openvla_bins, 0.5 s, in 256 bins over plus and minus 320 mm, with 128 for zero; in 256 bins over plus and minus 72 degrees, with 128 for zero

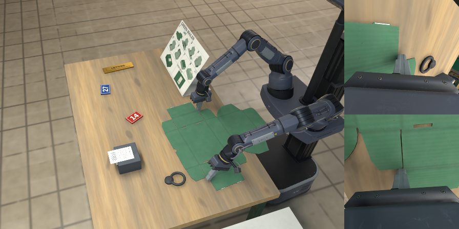R 154 -36 1907, -8 71 70, -90 24 -36, 0. L 177 303 1572, -51 76 41, -74 -15 -65, 0. Base. Camera 1350, 3 -70 -72

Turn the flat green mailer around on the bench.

115 133 122 127 102 116 1 163 128 129 143 115 109 3 128 128 128
